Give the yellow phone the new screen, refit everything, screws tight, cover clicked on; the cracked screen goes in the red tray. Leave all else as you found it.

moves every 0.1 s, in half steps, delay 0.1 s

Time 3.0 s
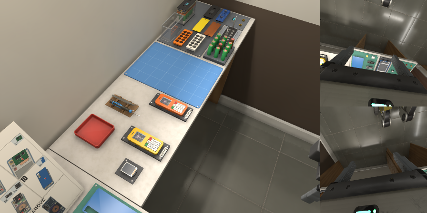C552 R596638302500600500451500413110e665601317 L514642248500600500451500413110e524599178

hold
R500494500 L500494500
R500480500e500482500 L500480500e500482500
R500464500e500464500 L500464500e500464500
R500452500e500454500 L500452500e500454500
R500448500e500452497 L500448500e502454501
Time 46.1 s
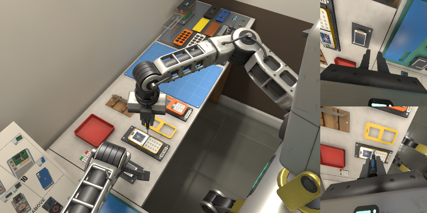C552 R497665358500600500596500472015e563606386 L472677317489598518453511413020e465605238

R500500500500606500500
R500500500500566500500 L500500500
R500500500500526500500
hold
hold
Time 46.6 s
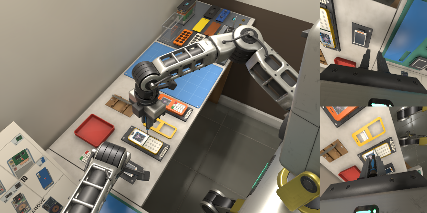C552 R497665358500600500570500429015e563604385 L472677317489598518453511413020e465605238

R502502501
R502506501
R502510501
R502514501500492500500
R502512501500450500500
R499512502500406500500
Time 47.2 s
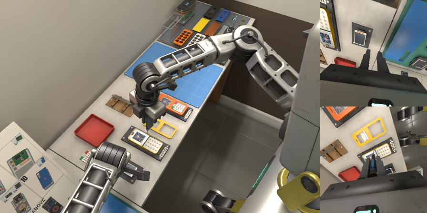C552 R497665358500600500574500433015e564605385 L473677317489598518453511413020e465605238

R499512502501384498500
R499512502501380498500
R500512503500380500500
R500512503500380500500
R500512503500378500500
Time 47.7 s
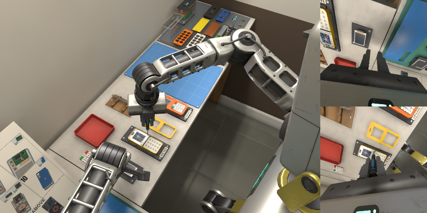C552 R497665358500600500595500531015e563608386 L473677317489598518453511413020e465606238

R499512502500378500500
R500512500500380500500
R500512500500380500500
R500512500500380500500
R499512502500378500500
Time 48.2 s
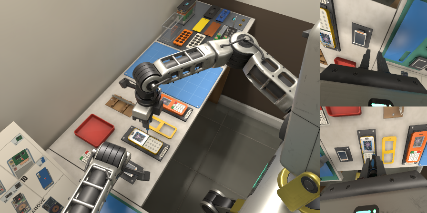C552 R497665358499600500516500599015e563612387 L473677317489598518453511413020e465606238

R499512502500378500500e497508500
R500512503500380500500
R502512501501380498500
R502512501501380498500
R500512500501380498500
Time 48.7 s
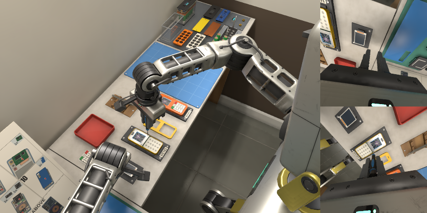C552 R497665358499600500420500559016e563613387 L473677317489598518453511413020e465605238

R500512503500378500500
R500512503500378500500
R500512503500380500500
R500512500501380498500
R500512500501380498500
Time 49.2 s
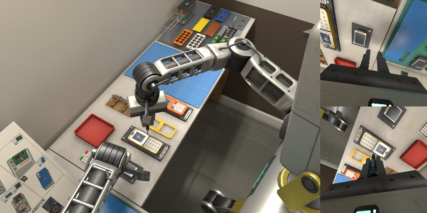C552 R497665358500600500410500456016e562616387 L473677317489598518453511413020e465605238

R502512501500378500500
R500512503500378500500
R500512503500380500500
R499512502500388500500
R500512500500428500500
